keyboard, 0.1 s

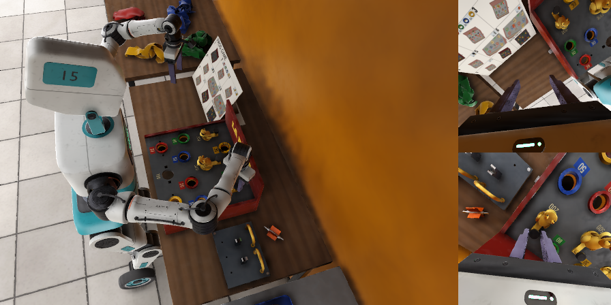R 106 1256 675, 0 100 1, -76 0 66, 32. L -173 1072 1138, 0 100 0, -22 0 -98, 80. Base. Camera 1400, 5 83 56, 100 -6 0

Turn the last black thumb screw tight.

R> x32
